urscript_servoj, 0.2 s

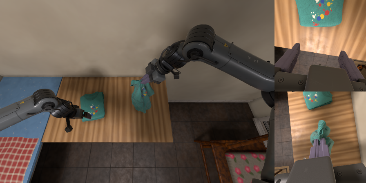R joints 91 36 -83 103 -68 14 68, 489 -34 455, 0 52 -86, 100 4 3, 3. L joints 76 71 -102 118 -69 -16 134, 351 359 231, 0 0 -100, 0 -100 0, 94. Torso joints 756. Base. Head 0 66. Camera 220 0 927, 41 0 -91, 0 -100 0
servoj([1.5819, 0.6305, -1.4483, 1.7933, -1.1856, 0.2390, 1.1834]) # right
rq_move(246) # right
servoj([1.3290, 1.2403, -1.7805, 2.0568, -1.2115, -0.2724, 2.3448]) # left
rq_move(0) # left
set_torso([0.756])
set_base([0.000, 0.000, 0.0000])
set_head([-0.0003, 1.1501])

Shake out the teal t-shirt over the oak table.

servoj([1.6099, 0.6511, -1.4020, 1.7609, -1.2017, 0.3125, 1.1757]) # right
rq_move(255) # right
set_base([0.000, 0.000, 0.0001])
